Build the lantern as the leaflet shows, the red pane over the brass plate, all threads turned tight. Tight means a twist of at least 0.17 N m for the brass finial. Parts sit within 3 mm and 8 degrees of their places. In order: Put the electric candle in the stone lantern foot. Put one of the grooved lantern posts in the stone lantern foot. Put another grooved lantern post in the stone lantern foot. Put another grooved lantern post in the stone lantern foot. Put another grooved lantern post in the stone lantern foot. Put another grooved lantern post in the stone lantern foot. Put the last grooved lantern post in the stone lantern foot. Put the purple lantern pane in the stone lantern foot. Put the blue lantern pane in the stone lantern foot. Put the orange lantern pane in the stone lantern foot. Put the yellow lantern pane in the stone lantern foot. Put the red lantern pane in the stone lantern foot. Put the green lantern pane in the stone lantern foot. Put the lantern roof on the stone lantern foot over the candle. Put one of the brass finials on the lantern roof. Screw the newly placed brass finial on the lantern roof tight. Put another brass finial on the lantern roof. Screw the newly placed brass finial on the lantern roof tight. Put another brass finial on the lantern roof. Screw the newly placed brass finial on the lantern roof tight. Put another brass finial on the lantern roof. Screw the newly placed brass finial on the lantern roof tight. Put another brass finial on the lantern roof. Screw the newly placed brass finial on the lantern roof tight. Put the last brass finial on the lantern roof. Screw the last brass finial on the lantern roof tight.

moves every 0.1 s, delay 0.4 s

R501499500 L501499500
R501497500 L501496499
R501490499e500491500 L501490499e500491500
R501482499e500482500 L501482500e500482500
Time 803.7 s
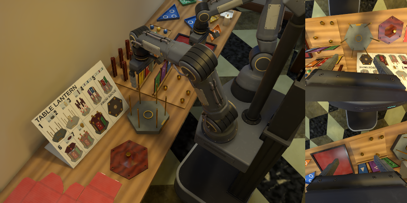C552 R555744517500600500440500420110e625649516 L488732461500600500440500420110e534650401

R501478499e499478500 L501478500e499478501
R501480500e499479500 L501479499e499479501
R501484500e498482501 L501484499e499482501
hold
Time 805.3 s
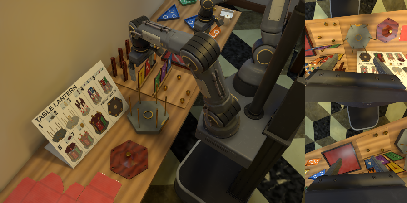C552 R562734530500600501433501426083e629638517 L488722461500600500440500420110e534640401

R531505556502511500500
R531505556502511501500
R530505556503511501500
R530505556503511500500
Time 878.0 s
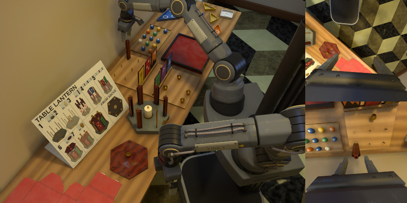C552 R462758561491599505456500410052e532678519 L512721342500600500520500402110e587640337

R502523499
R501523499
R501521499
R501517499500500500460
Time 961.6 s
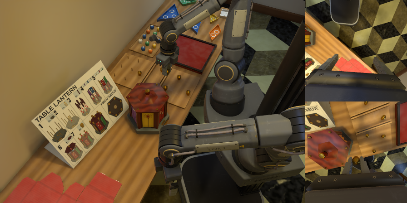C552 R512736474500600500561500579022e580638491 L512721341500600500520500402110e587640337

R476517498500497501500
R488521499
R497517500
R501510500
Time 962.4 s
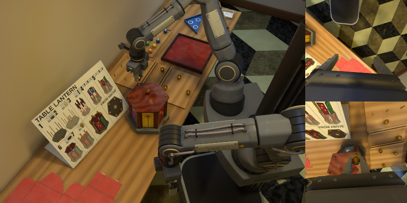C552 R483744471500600500552500585022e547651501 L512721342500600500520500402110e587640337

R501502501
Re498503503
R502500500
hold
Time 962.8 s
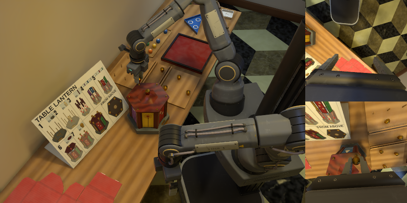C552 R483746470500600500552500585022e546652502 L512721342500600500520500402110e587640337

hold
hold
hold
R501502499501488500500
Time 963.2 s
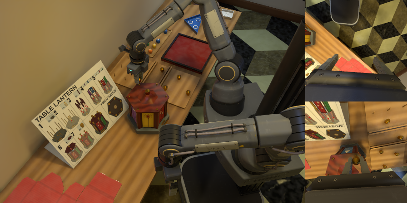C552 R483747471500600500552500585022e546653503 L512721342500600500520500402110e587640337

R501504498501476499500
R501505499501472499500
R500504500500472500500
R501504500500473500500
R501504500500476500500
R501504500500480500500
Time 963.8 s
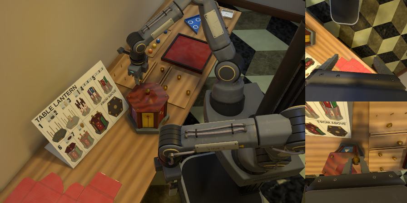C552 R483748470501600501537499593022e544654503 L512721342500600500520500402110e587640337

R501503500
R501502500500516500500
R501502500500543500500
R501502500500558500500
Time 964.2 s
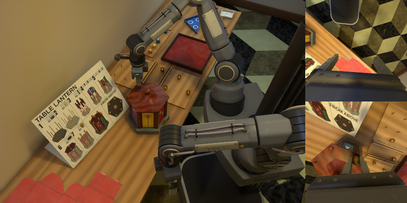C552 R483750470501600501499499600022e543656505 L512721342500600500520500402110e587640337

R501502500500561500500
R500502500500561500500
R500502500500562500500e499496493
R500502500500561500500
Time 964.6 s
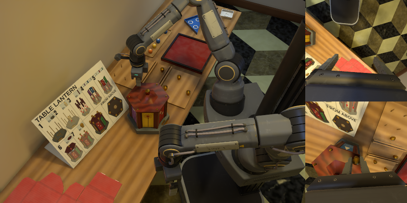C552 R483751470501600501519499598023e543655504 L512721342500600500520500402110e587640337

R500502500500562500500
R500502500500562500500
R500502500500561500500
R500502500500561500500
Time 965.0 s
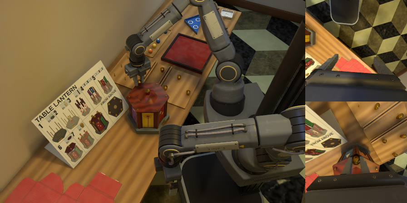C552 R483751470501600500588499548023e543653500 L512721342500600500520500402110e587640337

R500502500500561500500
R500502500500563500500
R500502500500562500500
R500502500500560500500
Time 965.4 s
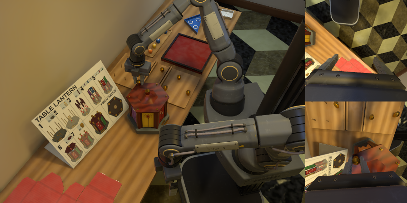C552 R483751470501600499596499472023e544650496 L512722342500600500520500402110e587640337

R500502501500562500500e499498493
R500502501500561500500
R500502501500561500500
R500501501500561500500
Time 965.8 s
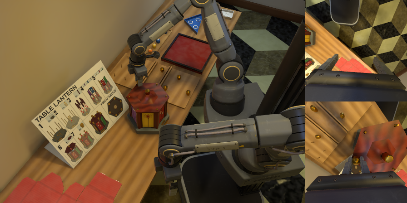C552 R483751470500600499529499404023e544648492 L512721342500600500520500402110e587640337

R500501501500562500500
R501501501500561500500
R501501500500563500500
R501501500500562500500
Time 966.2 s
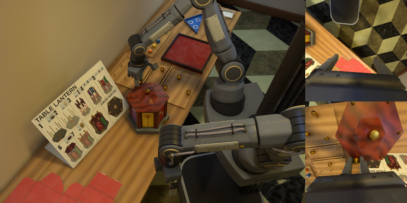C552 R483751470499600500444499417023e545646488 L512721341500600500520500402110e587640337

R501501500500558500500
R501501500500537500500
R501501500500515500500
hold
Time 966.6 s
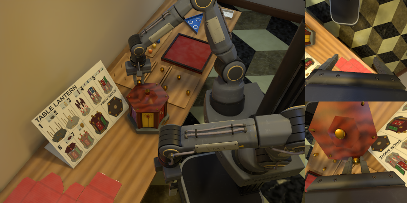C552 R483751470499600501400499491023e545645483 L512721341500600500520500402110e587640337

hold
R500501500500495500510
R500501500500486500507
R500501500500468500500
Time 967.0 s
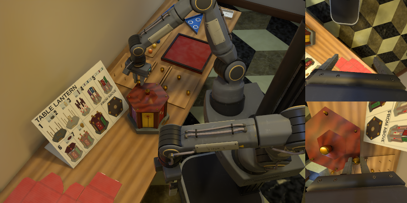C552 R483751470500600501411499545023e545644480 L512721342500600500520500402110e587640337

R501501500500450500500
R501499501500441500500
R501499500500440501500
R501499500500440501500e501504514
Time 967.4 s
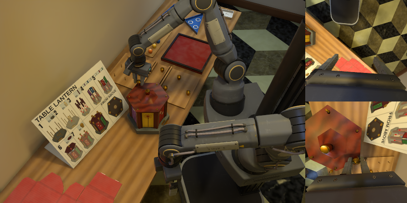C552 R483751470500600501407499536031e545644480 L512721342500600500520500402110e587640337

R501499500500440500500
R501499500500439500500
R501499499500440500500
R501499500501440500500
